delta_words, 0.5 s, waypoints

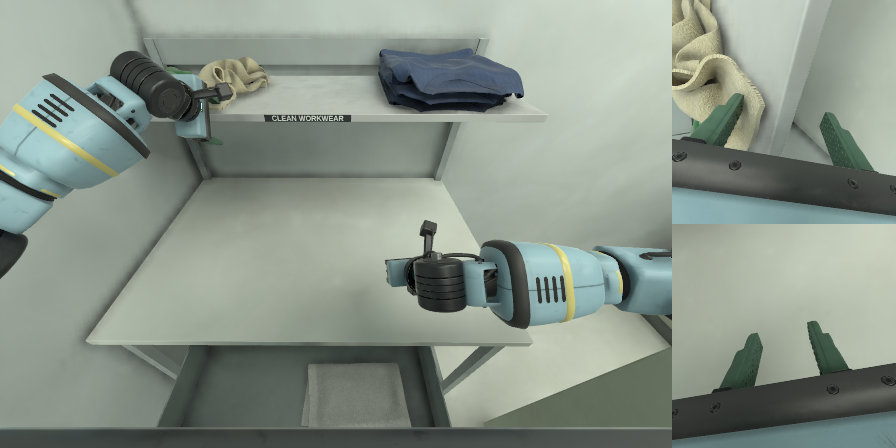R 159 464 357, 0 70 71, 100 -6 5, 51. L -290 218 595, 0 56 83, 1 83 -56, 84. Base. Head 0 43. Camera 1414, 0 68 73, 100 0 0

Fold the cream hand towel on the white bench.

R right 0 L down 2 near 50 tipaway 0 close 1 B500500500
